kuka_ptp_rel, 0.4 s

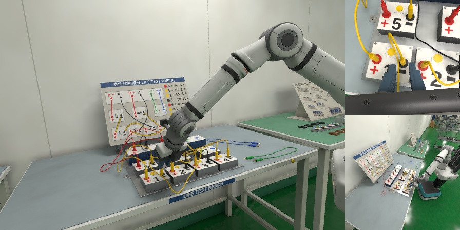R joints -34 49 84 -51 36 92, 697 311 90, 55 -18 -82, -30 -95 1, 23. Torso joints 512. Base. Camera 225 874 421, 58 -79 -19, -81 -58 -7

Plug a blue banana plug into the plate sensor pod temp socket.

PTP_REL {A1 2.34, A2 -11.19, A3 6.12, A4 18.55, A5 3.04, A6 -20.53}
